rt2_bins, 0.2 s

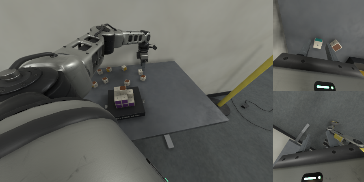R 339 -325 1011, 0 0 -100, -94 -34 0, 51. L 557 462 862, 2 1 -100, -60 -80 -2, 50. Base. Head 46 47. Camera 96 57 1247, 48 49 -73, 72 -70 0

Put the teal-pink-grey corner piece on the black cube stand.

0 128 128 128 128 128 128 138 128 128 119 127 129 128 138 128 128 128 128 128
